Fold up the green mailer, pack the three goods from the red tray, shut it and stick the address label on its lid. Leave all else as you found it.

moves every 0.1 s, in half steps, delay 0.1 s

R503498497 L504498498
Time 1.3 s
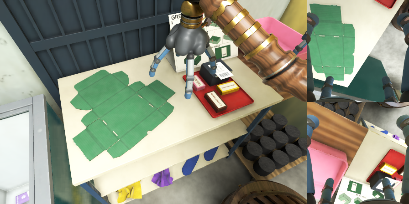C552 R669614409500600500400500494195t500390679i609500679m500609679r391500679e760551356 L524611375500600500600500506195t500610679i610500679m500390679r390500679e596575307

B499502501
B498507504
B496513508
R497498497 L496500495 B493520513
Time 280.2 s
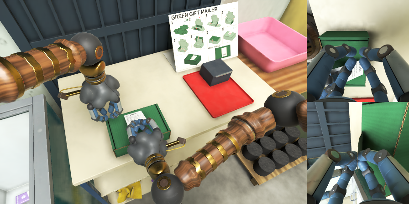C552 R483646340467535588442566453002t500489678i511500678m500511678r489500678e595607329 L454640349500600500409500541016t500518679i518500679m500482679r482500679e431533254

R506522489 L506500499
R503512492 L525510506e517506518
L549520515500502500500
R503498501t499511493i486501492m502487492r519499487 L558524520
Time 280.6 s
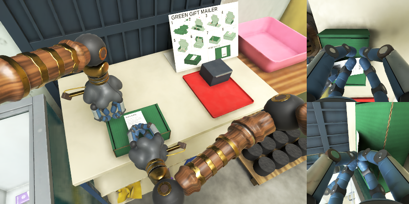C552 R483650338467534588442566453002t500489678i511500678m500511678r489500678e595609328 L458642351500600500409500541016t500518679i518500679m500482679r483500679e433533255

L559524519500502500500
L559524517e536522534
L555526514e537518536
L547532511
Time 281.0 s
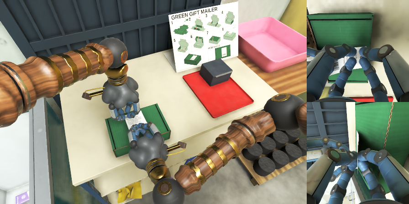C552 R483650338467535588442566452002t500489678i511500678m500511678r490500678e595609328 L471648355500600499409500542016t500517679i518500679m500482679r483500679e439538262

L535538508
R501500497 L519532502
L506520499
L501512497
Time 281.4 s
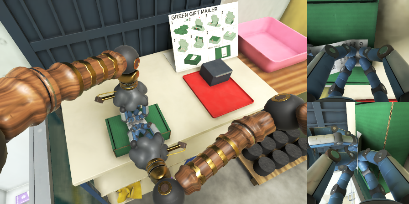C552 R483650338467535588442566452002t500489678i511500678m500511678r490500678e595609328 L477655357500600499409500542015t500517679i518500679m500482679r483500679e444543266

Rt500510494i485500491m501485491r517500489 L500512496t500502500r499500500
L500512496500502500500
Lt500503501r498500501
Rm501486492r518500489 L501512497r497500501
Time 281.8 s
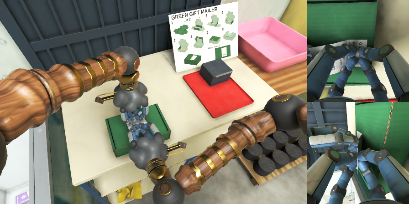C552 R483651338467535588442566453002t500489678i511500678m500511678r490500678e595609328 L477655357500600500410500543014t500516678i518500679m500482679r484500678e444543266

Rt500511494i486501492
Rt500508495i489501494m501489494r514500492 Lt500503502
Rt500503498i496500498m500496498r505500497 Lr497500502
Rt500499500i501500500m500501500r499500500 Lt500504502r497500502
Rt500499500r499500500
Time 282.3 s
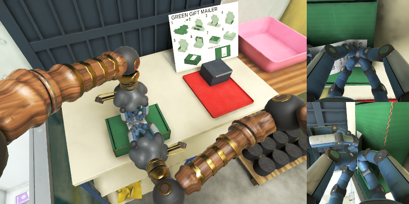C552 R483651338467535588442566452003t500489678i511500678m500511678r489500678e595609328 L477655357500600500410500543014t500516678i518500679m500482679r483500678e444543266

Rt500498500i502500500m500502500r498500500 Lr496500502
Rt500498499i503500499m500502499r498500499 Lt500504503m499499501
Rt500495500i507500500m500506500r494500500 Lt500505503i500499501
Rt500489500i514499500m500512500r488500500 Lr495500503
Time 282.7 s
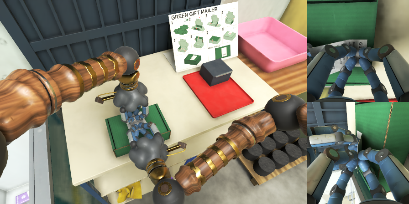C552 R483650338467535588442566452008t500486678i513501678m500514678r487500679e595609328 L477655357499600500410499543014t500516678i518500679m500483679r483500678e444543266

Rt500489501i517499501m499515501r488500501
Rt500491501i517497501m499514500 Lt500506503
Ri514497502m499507501
Ri512498502m500505501r498500500 Lt500506503i501501500
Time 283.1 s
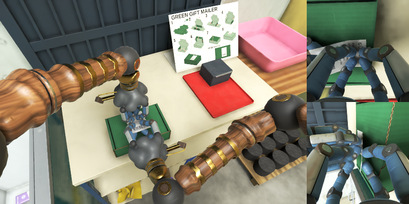C552 R483650338467534588442566452033t500474679i525501677m499527678r475500679e595609328 L477655357500600500410499543014t500516678i517499679m499482679r483500678e445543266

Ri510498503
Ri510499503m501502501 Lt500507503m501499500
Lm502499500r495499503
Ri509500504 Lr494499503
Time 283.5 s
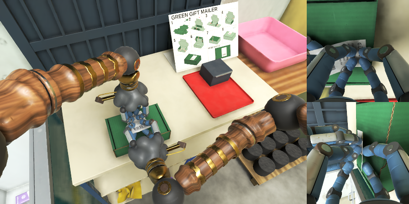C552 R483650338467535588442566452035t500473679i527499677m499528678r474500679e595609328 L477655357500600500410499543015t500517678i517500679m499482679r483500678e444543266

Rm502501501
Ri508500504 Lt500507504
Lt500508504
Ri507501504m503500501
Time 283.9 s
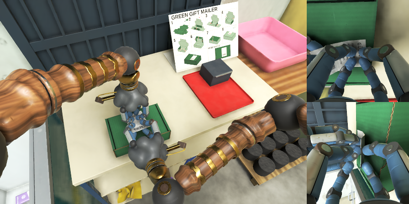C552 R483650338467535588442566452035t500473679i529498679m499528679r474500679e595609328 L477655357499600501410499543015t500517678i518500679m500482679r483500678e444543266

R505502496i505502503 Lr493499503
R510500484i504503502
R513498470m502500500 Lt500509504
R516494458i501504500m501500500 Lm500500501
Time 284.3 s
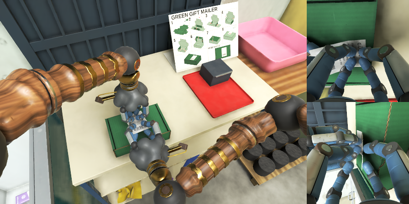C552 R484650337468535588442566452035t500473679i532498681m501528680r474500679e595609328 L477655357499600500410499543015t500517678i518500679m500482679r483500678e445543266

R518490450i500503500m500499500 Lr493499504
R520488442i495500498m498499499
R531486453497502499500i494499498e500504496 L500508496t500509504r493499504
R552480485492502497500 L500498496
